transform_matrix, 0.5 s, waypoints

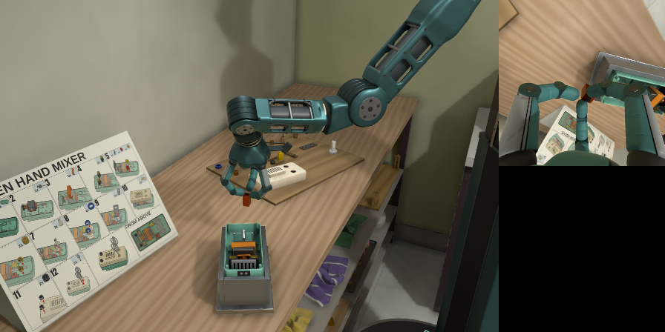R 542 51 140, 5 -1 -100, 25 97 0, 16, tips 0 -14 134, 15 9 137, -15 9 137. Base. Camera 511 1020 702, 2 -89 -45, -100 -2 -1
matrix: -0.968 0.246 0.053 0.542 0.246 0.969 -0.011 0.051 -0.054 0.002 -0.999 0.140; gripper: 0.016; thumb: 0.000 -0.014 0.134; index: 0.015 0.009 0.137; middle: -0.015 0.009 0.137
base: 0.000 0.000 0.000

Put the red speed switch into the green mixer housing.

matrix: -0.997 -0.029 0.066 0.527 -0.029 1.000 0.001 0.161 -0.066 -0.001 -0.998 0.143; gripper: 0.001; thumb: 0.000 -0.013 0.134; index: 0.007 0.004 0.131; middle: -0.007 0.004 0.131
